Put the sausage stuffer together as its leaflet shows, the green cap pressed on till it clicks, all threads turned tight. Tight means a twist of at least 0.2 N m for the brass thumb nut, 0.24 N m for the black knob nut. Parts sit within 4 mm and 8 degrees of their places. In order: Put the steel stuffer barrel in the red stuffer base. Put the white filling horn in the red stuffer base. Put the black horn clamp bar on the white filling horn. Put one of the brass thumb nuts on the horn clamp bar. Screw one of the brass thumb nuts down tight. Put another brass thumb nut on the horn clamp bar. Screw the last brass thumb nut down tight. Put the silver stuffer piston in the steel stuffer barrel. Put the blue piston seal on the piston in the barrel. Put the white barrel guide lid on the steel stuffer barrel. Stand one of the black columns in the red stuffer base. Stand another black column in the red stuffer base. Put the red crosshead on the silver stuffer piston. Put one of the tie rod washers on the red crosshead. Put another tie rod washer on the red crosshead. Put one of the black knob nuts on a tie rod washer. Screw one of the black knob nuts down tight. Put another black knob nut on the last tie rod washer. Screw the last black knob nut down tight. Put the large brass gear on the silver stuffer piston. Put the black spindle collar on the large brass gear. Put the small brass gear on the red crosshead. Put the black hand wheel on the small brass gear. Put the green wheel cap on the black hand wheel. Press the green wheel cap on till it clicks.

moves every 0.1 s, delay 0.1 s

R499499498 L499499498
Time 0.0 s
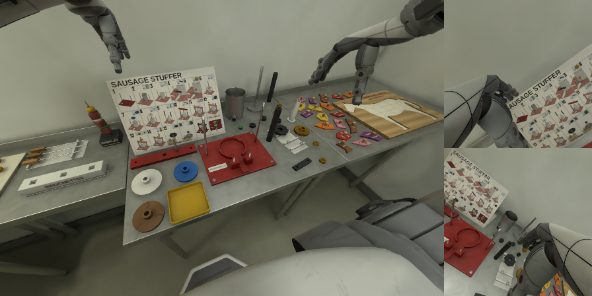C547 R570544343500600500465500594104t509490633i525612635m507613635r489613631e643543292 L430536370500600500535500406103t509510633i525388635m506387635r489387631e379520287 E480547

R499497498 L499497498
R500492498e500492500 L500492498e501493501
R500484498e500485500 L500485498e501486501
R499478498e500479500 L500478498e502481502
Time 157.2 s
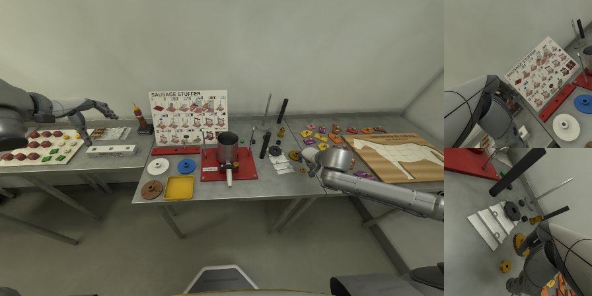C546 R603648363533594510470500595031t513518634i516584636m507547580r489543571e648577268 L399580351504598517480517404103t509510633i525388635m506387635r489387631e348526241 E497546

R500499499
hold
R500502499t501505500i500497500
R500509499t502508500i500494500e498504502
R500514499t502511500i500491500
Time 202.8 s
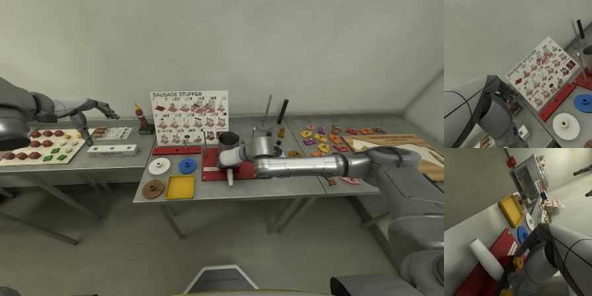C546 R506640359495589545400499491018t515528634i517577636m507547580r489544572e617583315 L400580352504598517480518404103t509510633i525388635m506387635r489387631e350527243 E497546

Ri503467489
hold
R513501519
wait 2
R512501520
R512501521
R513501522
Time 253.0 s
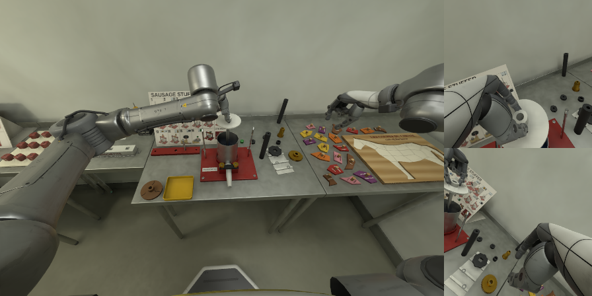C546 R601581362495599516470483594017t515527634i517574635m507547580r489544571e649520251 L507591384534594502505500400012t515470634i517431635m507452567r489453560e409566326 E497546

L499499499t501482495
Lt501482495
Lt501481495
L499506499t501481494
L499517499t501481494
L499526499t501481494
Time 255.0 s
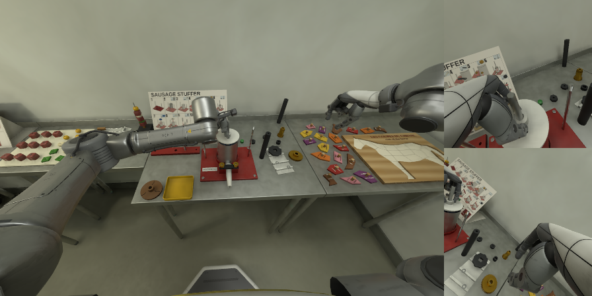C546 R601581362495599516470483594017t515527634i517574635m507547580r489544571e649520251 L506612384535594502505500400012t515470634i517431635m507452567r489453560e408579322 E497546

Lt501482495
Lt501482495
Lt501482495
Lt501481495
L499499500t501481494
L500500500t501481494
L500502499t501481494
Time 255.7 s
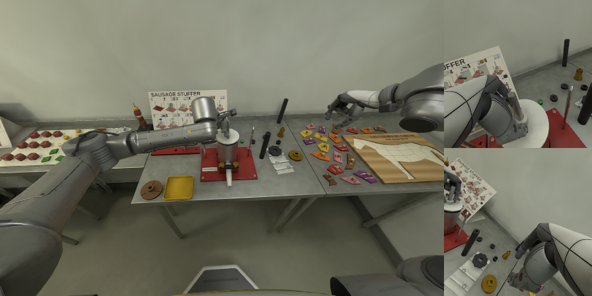C546 R601581362495598516470483594017t515527634i517574635m507547580r489544571e649520251 L506612384535594502505500400012t515470634i517431635m507452567r489453560e408579322 E497546

L499503498t501482495
L499503499t501482495
L499503499t501482495
L499503499t501481495
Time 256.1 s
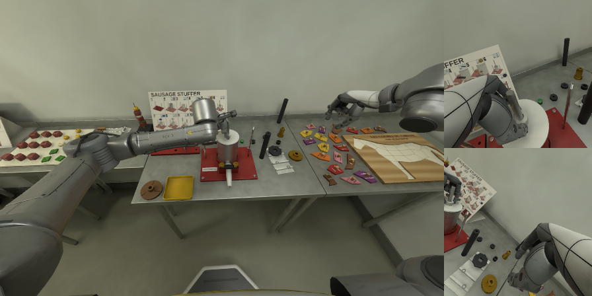C546 R601581362495599516470483594017t515527634i517574635m507547580r489544571e649520251 L507614384535594502505500400012t515470634i517431635m507452567r489453560e409581322 E497546

L499502499t501481494
Lt501481494
L499499498t501481494
Lt501481494
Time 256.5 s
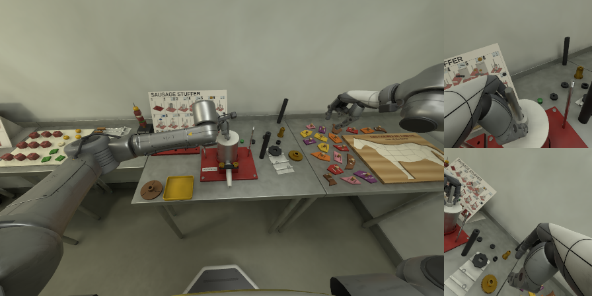C546 R601581362495598516470483594017t515527634i517574635m507547580r489544571e649520251 L507615384535594502505500400012t515470634i517431635m507452567r489453560e409581321 E497546

Lt501482495
Ri500501500 Lt501482495
Rt499494501i500508502m499500507 Lt501482495
Rt497482502i500521502m498505526 Lt501481495
Rt495471501i507531501m498531548 Lt501481494
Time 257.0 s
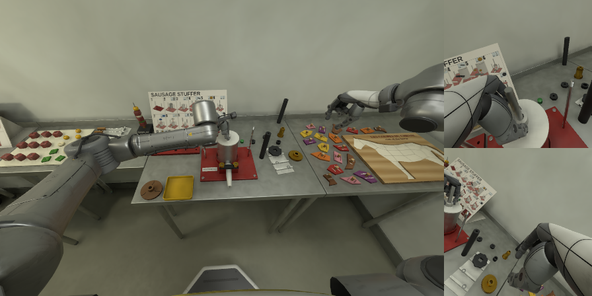C546 R601581362495599516470483594023t514524635i517580637m506546585r489544571e649520251 L507615384535594502505500400012t515470634i517431635m507452567r489453560e409581321 E497546

Rt496472499i507527498m501554545 Lt501481494
Rt497480496i504515497m503553525 Lt501481494
Ri503506498m501534505 Lt501481495
Rm500517500 Lt501482495
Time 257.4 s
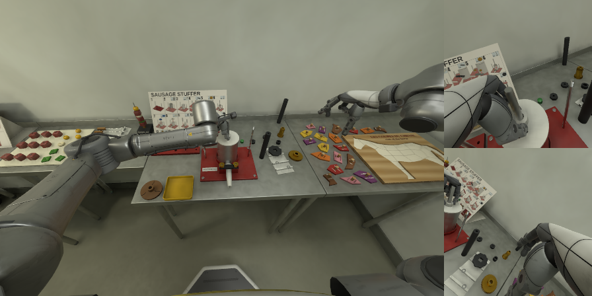C546 R601581362495599516470483594096t509492634i523609636m507601635r489544571e649520251 L507615384535594502505500400012t515470634i517431635m507452567r489453560e409581321 E497546

Rt500499500 Lt501481495
Lt501481494
R498497499t501506501i501502499m500495500 L499499499t501488497i502512497
R494491501t501510501i501499499m500491500 Lt500497499i500503499
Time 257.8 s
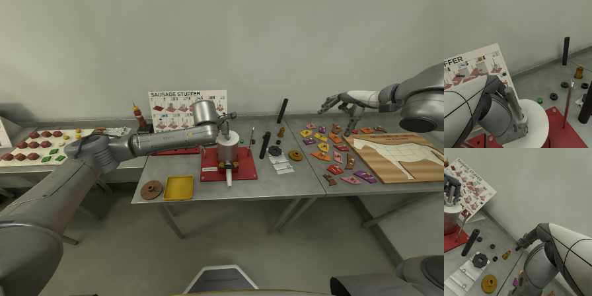C546 R601581362495599516470483594104t509490633i525608636m507612635r489544571e649520251 L507615384535594502505500400012t515470634i517431635m507452567r489453560e409581321 E497546

R486490506499500500500t502511500i500496499m500489500 Lt500501500i500499500
R472502514497500499500t502511500i500495498m500489500
R460516520496499498500t502510500i500496498m500489500 L499496499t500501500
R455524522495499498500t502510500i500495499m500489500e495547558 L499485500i500499500
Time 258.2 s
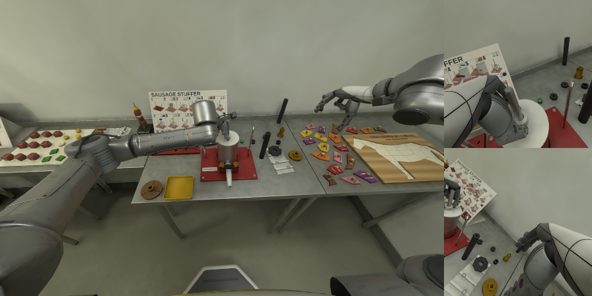C546 R593580367495599513470486594079t511504634i525600636m507598635r489544571e650532264 L507615384534594502505500400015t515472634i516429635m507452567r489453560e409581322 E497546

R455523522496500498500t502510500i500493500m500490500 L499471500t499503500i500497500
R454522521497500498500t501504500i500490500m500495500 L498457498t499507500i500492500m500501505r500502504
R454523520496500499500t501504500i500490500m500496500 L495450496t499505500i500492500m500501506r500501505e498469508
R455523520496500499500t500502500i500499500 L485453493501501502500m500500507r500501506e489468504
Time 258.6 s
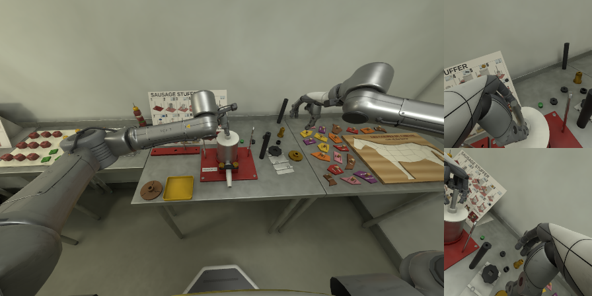C546 R571593377498600505469494595058t513514634i525590635m507587635r489544571e643549287 L506599384535594502505500400024t514478634i516422635m507453572r489455564e408572324 E497546

R457523520497500498500t500499500i500499500m500500501 L472463490501502503500m500500507r500501506e478475497
R462524517497500498500t500501500i500497500m500500501 L459479486502502504500m500500506e466485488
R471523513498500499500t500504500i500496500m500498500 L450489484502503504500r500501504
R485521505t500500501i500499500m500499499 L447494483502503505500r500501502
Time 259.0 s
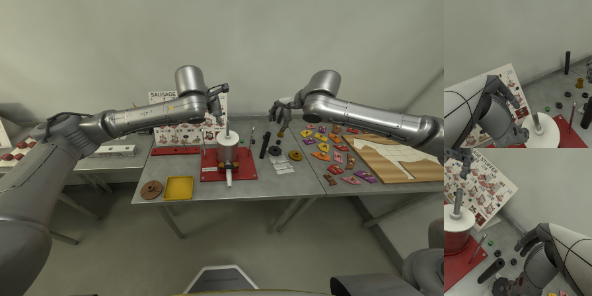C546 R557602384500600500469500595056t513515634i525587635m507587636r489544571e632559303 L493589380530595504502504400025t514478634i516420635m507453579r489456569e394564319 E497546

R496516500t500499500i500499500 L448495483502503505500
R501509498t500499500m500501500 L449495482502503505500m499500501
L449495482502504505500e457488466
L448496483502503505500e461486465
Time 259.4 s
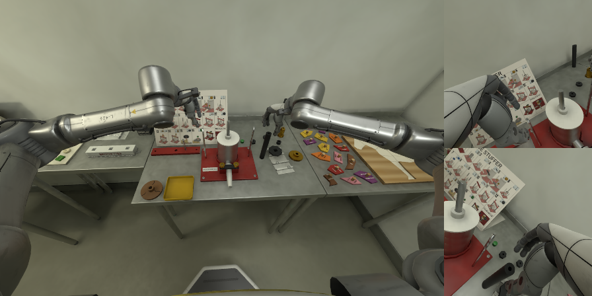C546 R555608385500600500469500595054t513516634i525586635m507586635r489544571e632563303 L471587373524597507498508400025t514478634i517420635m507453580r489457571e376560306 E497546

L448496484502503504500e462486461
L448496484502503504500
L448495483502503505500
L449494482502503505500
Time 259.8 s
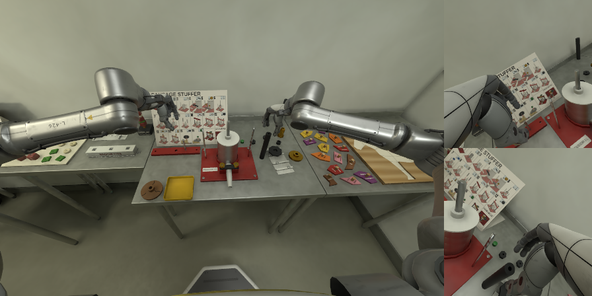C546 R556608386500600500469500595054t513516634i525586635m507586635r489544571e632563303 L450585367518598510492511401025t514478634i517420635m506453580r489457571e360554288 E497546

L449494483502503505500
L449495483502503505500
L450495483503503505500
L450495483503503505500
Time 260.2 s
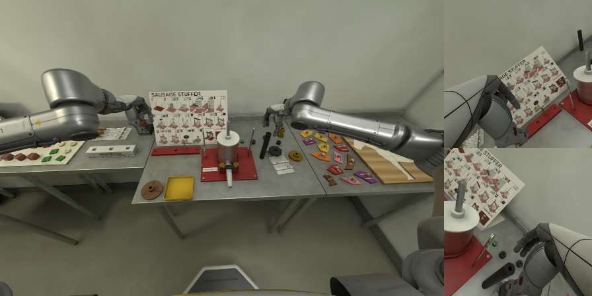C546 R556608386499600500469500595054t513516634i525586635m507586635r489544571e632563303 L427583360511599513487514402025t514478634i517420635m506453580r489457571e350544266 E497546

L450494484502503504500
L454495485502503504500
L460495486502502504500
L470496489501501503500
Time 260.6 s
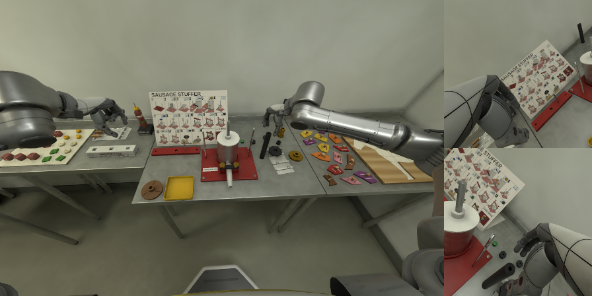C546 R556608386500600500469500595054t513516634i525586635m507586635r489544571e632563304 L405581353505598517481517403025t514478634i517420635m506453580r489457571e348530246 E497546

L480497493501501502500
L491499496
L497500498
hold
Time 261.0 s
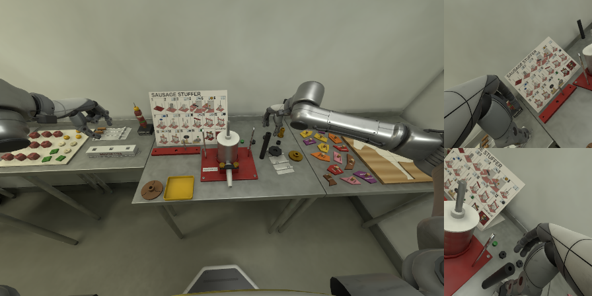C546 R556608386500600500469500595054t513516634i525586635m507586635r489544571e632563304 L399581352504598518480518404025t514478634i517420635m506453580r489457571e348526241 E497546

hold
hold
hold
R501499499 L502499498
R502499499 L503499498
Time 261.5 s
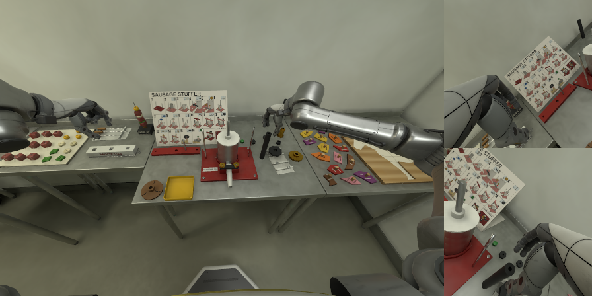C546 R556608386500600500469500595054t513516634i525586635m507586635r489544571e632563304 L399581352504598517480518404025t514478634i517420635m506453580r489457571e348526241 E497546

hold
L501499499
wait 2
R500507499t501504500i500496500m500496500
R500519499t501507500i500493500m500493500
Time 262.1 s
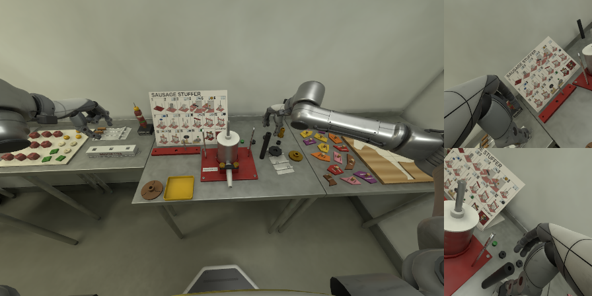C546 R556608386500600500469500595054t513516634i525586635m507586635r489544571e632563304 L400581352504598517480518404025t514478634i517420635m506453580r489457571e348526241 E497546

R500525499t502510500i500490500m500490500
R500523499500500500500t502511500i500489500m500490500
R500515498t502510500i500489500m500489500
Rt502509500i500489500m500489500
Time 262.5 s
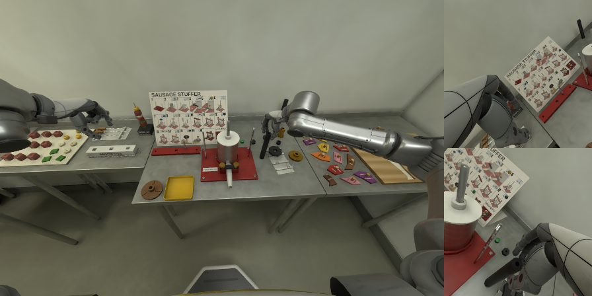C546 R556618386500600500469500595030t515528634i525573636m507574635r489544571e631569303 L400581352504598517480518404025t514478634i517420635m506453580r489457571e348526241 E497546

Rt501508500i500495500m500495500
Rt500498500i500495500
Rt500507498i499496499m500496498r500500499
Rt501515495i499492497m500492496r500500497
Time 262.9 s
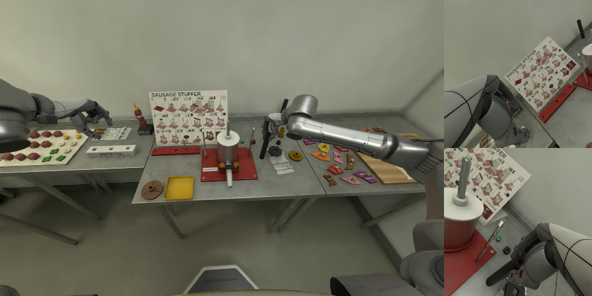C546 R556618386500600500469500595020t515531635i526567636m507568636r489544571e632569303 L400581352504598517480518404025t514478634i517420635m506453580r489457571e348526241 E497546

Rt502520494i499492497m500492497
Rt501515496i499494498m500494498r500500497
Rt501516495i499492497m499492497r500500497
Rt501516495r500500497
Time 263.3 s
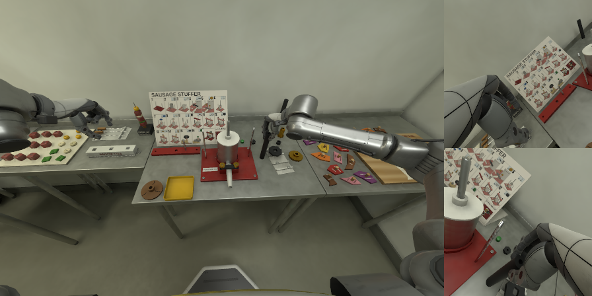C546 R556619386500600500469500595017t516533634i526566635m507567635r489544567e632569303 L400581352504598517480518404025t514478634i517420635m506453580r489457571e348526241 E497546

Rt501517495r500500497
Rt501517495i498491497m500492497r500501497
Rt501517495r500501497
R500490499t501517495i497490497r500501497
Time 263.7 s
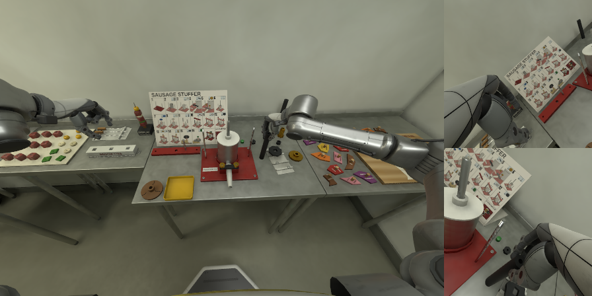C546 R556619386500600500469500595016t516533634i527566635m506566635r489544563e632569303 L400581352504598517480518404025t514478634i517420635m506453580r489457571e348526241 E497546

R500477499t501518494m500492497r500501498
R498462499t502519494i497489497m500491497
R494450499t502520493i498488496m500490496r499502499e497471510
R491443499t502521493
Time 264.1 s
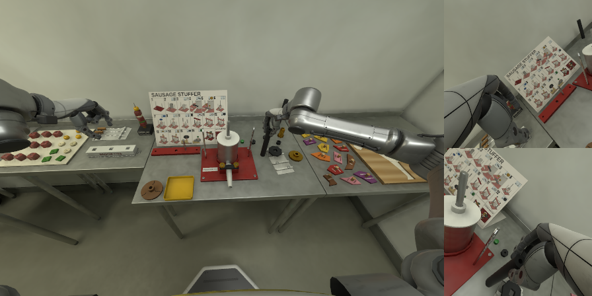C546 R555607386500600500469500595016t516534634i526566636m506566635r489546561e632561305 L400581352504598517480518404025t514478634i517420635m506453580r489457571e348526241 E497546

R490442498t502521493
R491442498t502521493
R491443498t502521493
R488444499501500499500t502521493
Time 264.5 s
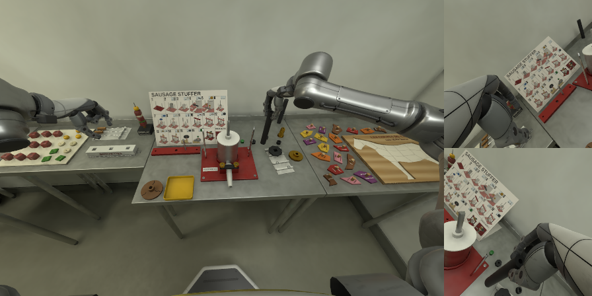C546 R551583386500600500469500595016t516534634i526566635m506566635r488547560e629549309 L400581352504598517480518404025t514478634i517420635m506453580r489457571e349526241 E497546

R482447498t502521493i497488496
R475453498t502521493
R470461498t502521493
R476480498t502521493
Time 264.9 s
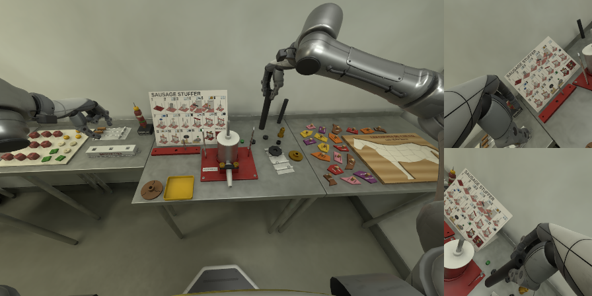C546 R542562385501600501469499595016t516534634i526566636m506566635r488547560e620540316 L400581352504598517480518404025t514478634i517420635m506453580r489457571e348526241 E497546

R488501498501500500500t502521493
R498510498t501521493
Rt501521493e500501500
Rt501521493
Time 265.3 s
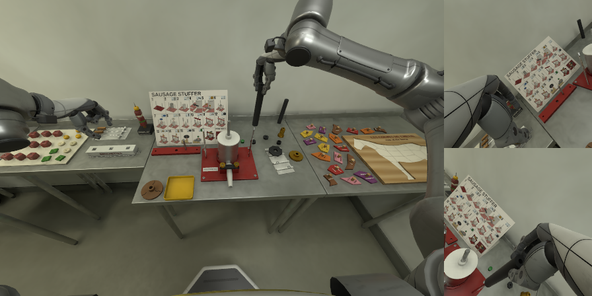C546 R537562385501600502469499595016t516534634i526566636m506566635r488547560e619540318 L400581352504598517480518404025t514478634i517420635m506453580r489457571e349526241 E497546

Rt501521493
R500500499t501521493
Rt501521493
Rt501521493
